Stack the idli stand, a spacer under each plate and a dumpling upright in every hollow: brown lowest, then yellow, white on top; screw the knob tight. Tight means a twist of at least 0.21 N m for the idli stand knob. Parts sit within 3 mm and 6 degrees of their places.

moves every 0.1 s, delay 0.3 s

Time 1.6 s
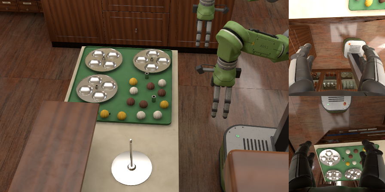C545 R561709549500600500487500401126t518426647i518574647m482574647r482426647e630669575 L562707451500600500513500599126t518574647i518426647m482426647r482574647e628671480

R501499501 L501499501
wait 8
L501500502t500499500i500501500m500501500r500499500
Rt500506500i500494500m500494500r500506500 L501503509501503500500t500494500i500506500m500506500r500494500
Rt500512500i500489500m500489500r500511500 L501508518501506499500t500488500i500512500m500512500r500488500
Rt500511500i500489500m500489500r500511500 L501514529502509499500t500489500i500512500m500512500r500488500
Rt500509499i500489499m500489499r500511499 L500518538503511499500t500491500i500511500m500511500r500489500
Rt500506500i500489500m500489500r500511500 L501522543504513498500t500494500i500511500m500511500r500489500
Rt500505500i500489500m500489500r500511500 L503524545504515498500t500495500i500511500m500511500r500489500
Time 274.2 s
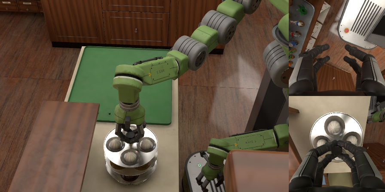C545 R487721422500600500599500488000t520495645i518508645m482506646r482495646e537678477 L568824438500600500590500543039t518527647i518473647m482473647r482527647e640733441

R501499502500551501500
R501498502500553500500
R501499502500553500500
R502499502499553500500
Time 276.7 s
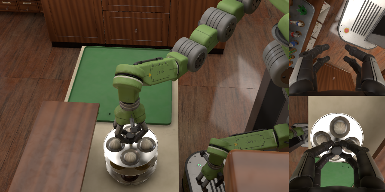C545 R487721422500600500402500481017t519483646i518516646m482515646r482484646e537680477 L568824439500600500590500543039t518527647i518473647m482473647r482527647e640733441

R501500502500478500500i500499500
R501499502500457500500
R501499502500449500500
R501499501500447500500
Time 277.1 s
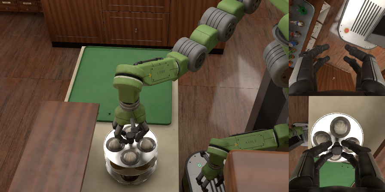C545 R487721422500600500406500467021t518482647i518518646m482519646r482481646e537680477 L568824438500600500590500543039t518527647i518473647m482473647r482527647e640733441

R502500501500447500500
R501499501500447500500
R501499502500447500500
R501499502500447500500
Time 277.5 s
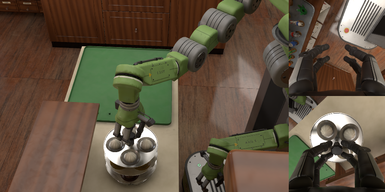C545 R487721422500600500449500414020t518482647i518518646m482518646r482482646e537680477 L568824439500600500590500543039t518527647i518473647m482473647r482527647e640733441

R501499502501447500500
R501499501500447500500
R502499501500448500500e500502500 Le500499500
R501499502500448500500
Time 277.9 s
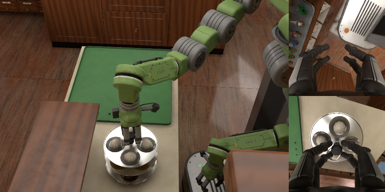C545 R486721422500600500527500404020t518482647i518518646m482518646r482482646e537679478 L568824439500600500590500543039t518527647i518473647m482473647r482527647e640733441

R501499501500447500500
R501499502500451500500
R502499502500470500500
R501499502500490500500
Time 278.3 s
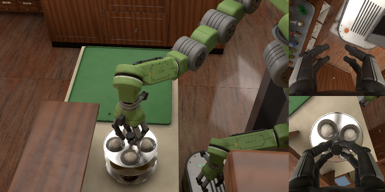C545 R486721422500600500593500462020t518482647i518518646m482518646r482482646e537678477 L568824438500600500590500543039t518527647i518473647m482473647r482527647e640733441

R501499501
hold
hold
R501499501500500501500
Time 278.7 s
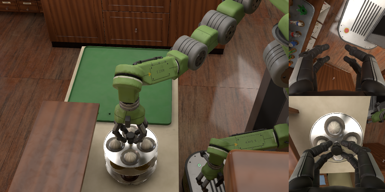C545 R487721422500600500599500489020t518482647i518518646m482518646r482482646e537678478 L568824439500600500590500543039t518527647i518473647m482473647r482527647e640733441

R501499501500488501500
R501499502500466500500
R501499502500452500500
R501499502500448500500
R502499501500447500500
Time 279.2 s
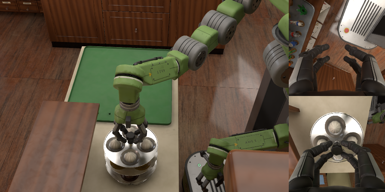C545 R487721422500600500600500503020t518482647i518518646m482518646r482482646e537678478 L568824439500600500590500543039t518527647i518473647m482473647r482527647e640733441

R501499501500447500500e500496501
R501499501500448500500
R501499502500447500500
R501499502500447500500
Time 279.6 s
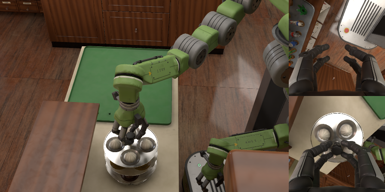C545 R487721422500600500574500567020t518482647i518518646m482518646r482482646e537676478 L568824439500600500590500543039t518527647i518473647m482473647r482527647e640733441

R501499501500447500500
R501499501500447500500
R501499501500447500500e501495502
R501499501500447500500
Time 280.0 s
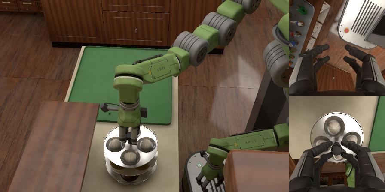C545 R487721422500600500493500600020t518482647i518518646m482518646r482482646e538673478 L568824439500600500590500543039t518527647i518473647m482473647r482527647e640733441

R501499502500448500500
R501499502500460500500
R501499502500481500500
R502499501
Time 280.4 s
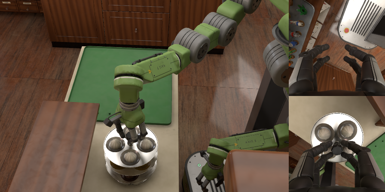C545 R486721422500600501429499571020t518482647i518518646m482518646r482482646e538671479 L568824439500600500590500543039t518527647i518473647m482473647r482527647e640732441

hold
Rt500505500i500495500m500495500r500505500
hold
Rt500505500i500495500r500505500
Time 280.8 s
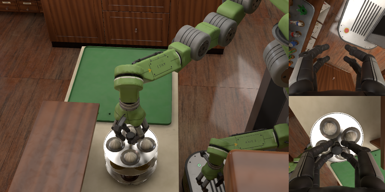C545 R487721422500600501409500540020t518482647i518518646m482518646r482482646e538669479 L568824439500600500590500543039t518527647i518473647m482473647r482527647e640732441

Rt500505500i500495500m500495500r500505500
Rt500505500i500495500m500495500r500505500
Rt500503500i500495500m500495500r500505500
Rt500499500i500500499m500499500r500505500
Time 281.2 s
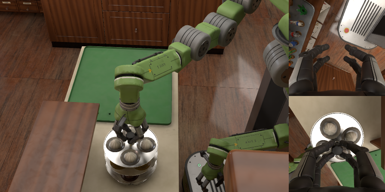C545 R487721422500600500409500541010t518487647i518513647m482514646r482486647e538669479 L568824439500600500590500543039t518527647i518473647m482473647r482527647e640732441

Rt500502499i500498499m500499499r500501499
Rt500509497i500489496m500490496r500509496
Rt500514494i500481492m500482492r500516492
Rt500513494i500481491m500482492r500516492
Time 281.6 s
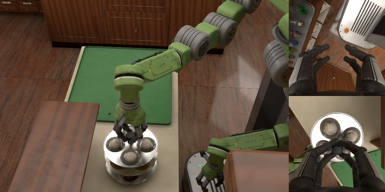C545 R487721422500600500409500541008t518488647i518512647m482511647r482491647e538669479 L568824439500600500590500543039t518527647i518473647m482473647r482527647e640732441

Rt500512494i500482491m500484492r500516492
Ri500483492
hold
hold
R501498501499522500500
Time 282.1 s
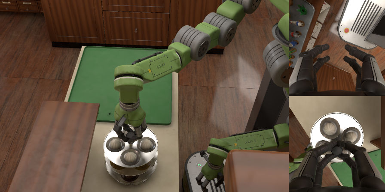C545 R487721422500600501409500541000t519494645i518509646m482507645r482494645e538669479 L568824439500600500590500543039t518527647i518473647m482473647r482527647e640732441

R501498501499545500500
R501498501500552500500i500482491m500484492r500516492
R501498501500553500500t499512494i500480490m500482491r500518491
R501498501500554501500t499514493i500478488m500480489r500520489
R501498501500554501500i500477487m500479488r500521488
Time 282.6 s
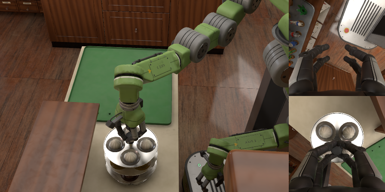C545 R487721422500600500434500575000t519494645i518508646m482507645r482494645e538671479 L568824439500600500590500543039t518527647i518473647m482473647r482527647e640732441

R501498501500553500500i500477488
R501498502499553500500t499514493
R501498502500553500500
R501498501500553500500
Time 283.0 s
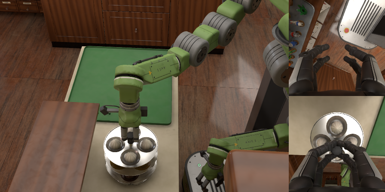C545 R487721422500600500520500598000t519494645i518508646m482506645r482494645e537675478 L568824439500600500590500543039t518527647i518473647m482473647r482527647e640732441

R501498501500553501500
R501498502500553501500
R501498502500553500500
R501498502500550500500
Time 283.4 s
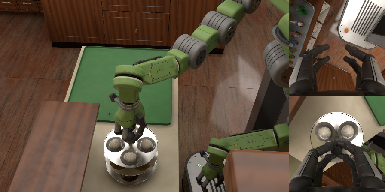C545 R487721422500600500579500561000t520495645i518507646m482506645r482494645e537677478 L568824438500600500590500543039t518527647i518473647m482473647r482527647e640732441

R501498502500531500500
hold
R501498502499502500500t499511494i500481490m500482491r500518491
Rt499513493i500478488m500480489r500520489
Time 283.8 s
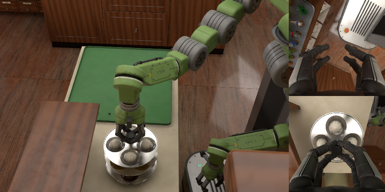C545 R487721422500600501600500491000t520495645i518507646m482506645r482494645e537678477 L568825438500600500590500543039t518527647i518473647m482473647r482527647e640732441

Rt499511494i500481490m500482491r500518491
R501498502500503500500t499513493i500477488m500479489r500521489
R501498502500522500500
R501498502500542500500
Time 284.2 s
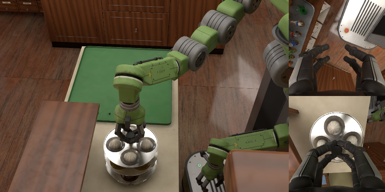C545 R487721422500600500599500487000t520495645i518507646m482506645r482494645e537679478 L568824438500600500590500543039t518527647i518473647m482473647r482527647e640732441

R501499502500552500500r500522488
R501499502500554500500
R501498502500554500500
R501499502500553500500
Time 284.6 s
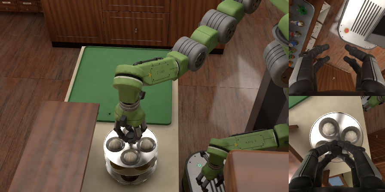C545 R487721422500600500585500447000t520495645i518507646m482506645r482494645e537679477 L568824438500600500590500543039t518527647i518473647m482473647r482527647e640732441

R502499502500553500500
R502499502500554500500
R502499502500553500500
R502499502500553500500
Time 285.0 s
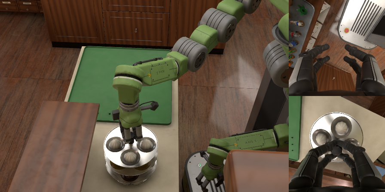C545 R486721422500600500520500402000t520495645i518507646m482506645r482494645e537679477 L568824438500600500590500543039t518527647i518473647m482473647r482527647e640732441

R502499502500553500500
R502499502500553501500
R502499502500554501500
R502499502499550500500
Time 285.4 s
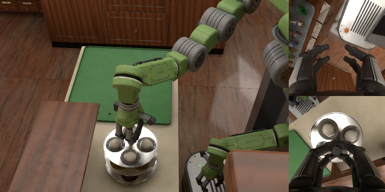C545 R486721422500600500434500425000t520495645i518507646m482506645r482494645e536679477 L568824439500600500590500543039t518527647i518473647m482473647r482527647e640732441

R502498502499530500500
R502498501500510500500
hold
Rt499511495i500481490m500482491r500518491
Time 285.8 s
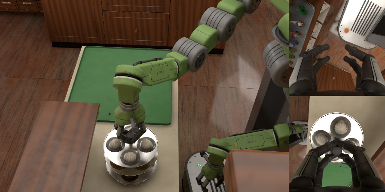C545 R486721422500600500402500480000t520495645i518507646m482506645r482494645e537680477 L568824439500600500590500543039t518527647i518473647m482473647r482527647e640732441

Rt499512494i500480489m500481490r500519490
Rt499506497i500487493m500488494r500512494
Rt499495500i500500498m500501499r500499499
Rt499488501i500510500m500511501r500489501
Rt499487501i500511500m500512501r500488501
Rt498487502i500512502m500513502r500487502
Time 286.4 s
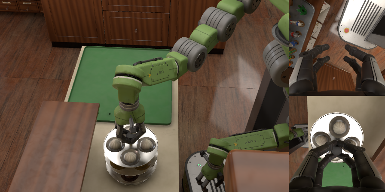C545 R486721422500600500401500483000t520495645i518507646m482506645r482494645e537680477 L568824439500600500590500543039t518527647i518473647m482473647r482527647e640732441

Rt499495501i500506501m500507501r500492501
R501500502t500499500i500501500m500502500r500498500
R501500502500496500500t500502500i500499500m500499500r500501500
R501500502500478500500
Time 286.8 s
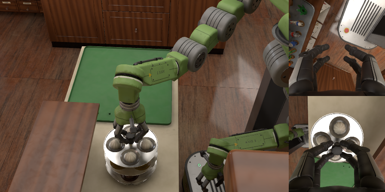C545 R487721422500600500401500483019t519482646i518517646m482517646r482483646e537679477 L569824439500600500590500543039t518527647i518473647m482473647r482527647e640732441

R501499502500458500500
R501499502500449500500
R501499502500447500500
R501500502500447500500
